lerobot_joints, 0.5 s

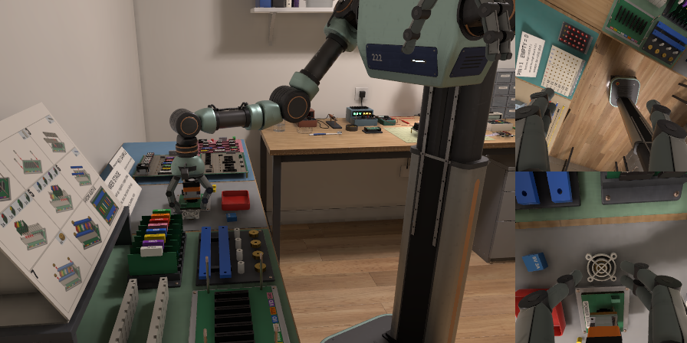R joints 34 4 57 4 -91 21, 592 -273 45, 0 0 -100, 92 -39 0, 54, tips 0 -36 146, 12 35 147, -12 35 147. L joints -2 146 113 -36 69 -77, 411 363 495, 0 0 -100, 0 -100 0, 126, tips 0 75 145, 12 -74 147, -12 -74 147. Torso joints 806. Base. Camera 948 782 526, -45 -83 -33, -88 48 0
{"right_j1.pos": 34.0, "right_j2.pos": 4.1, "right_j3.pos": 57.1, "right_j4.pos": 3.6, "right_j5.pos": -90.9, "right_j6.pos": 20.6, "right_grip.pos": 43, "right_thumb_x.pos": 0.0, "right_thumb_y.pos": -36.1, "right_thumb_z.pos": 145.7, "right_index_x.pos": 11.5, "right_index_y.pos": 35.3, "right_index_z.pos": 147.1, "right_middle_x.pos": -11.5, "right_middle_y.pos": 35.4, "right_middle_z.pos": 147.1, "left_j1.pos": -1.7, "left_j2.pos": 146.4, "left_j3.pos": 113.0, "left_j4.pos": -36.2, "left_j5.pos": 69.4, "left_j6.pos": -76.7, "left_grip.pos": 100, "left_thumb_x.pos": 0.0, "left_thumb_y.pos": 75.1, "left_thumb_z.pos": 145.4, "left_index_x.pos": 11.5, "left_index_y.pos": -74.1, "left_index_z.pos": 146.5, "left_middle_x.pos": -11.5, "left_middle_y.pos": -74.1, "left_middle_z.pos": 146.5, "t1.pos": 805.9, "forward.pos": 0.0, "left.pos": 0.0, "turn_left.pos": 0.0}

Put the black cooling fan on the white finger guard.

{"right_j1.pos": 32.1, "right_j2.pos": 9.8, "right_j3.pos": 74.0, "right_j4.pos": 8.9, "right_j5.pos": -106.1, "right_j6.pos": 20.1, "right_grip.pos": 48, "right_thumb_x.pos": 0.0, "right_thumb_y.pos": -38.9, "right_thumb_z.pos": 145.7, "right_index_x.pos": 11.5, "right_index_y.pos": 38.3, "right_index_z.pos": 147.1, "right_middle_x.pos": -11.5, "right_middle_y.pos": 38.1, "right_middle_z.pos": 147.0, "left_j1.pos": -1.7, "left_j2.pos": 146.6, "left_j3.pos": 113.0, "left_j4.pos": -36.0, "left_j5.pos": 69.3, "left_j6.pos": -76.7, "left_grip.pos": 100, "left_thumb_x.pos": 0.0, "left_thumb_y.pos": 75.1, "left_thumb_z.pos": 145.4, "left_index_x.pos": 11.5, "left_index_y.pos": -74.1, "left_index_z.pos": 146.5, "left_middle_x.pos": -11.5, "left_middle_y.pos": -74.1, "left_middle_z.pos": 146.5, "t1.pos": 805.8, "forward.pos": 0.0, "left.pos": -0.1, "turn_left.pos": 0.0}
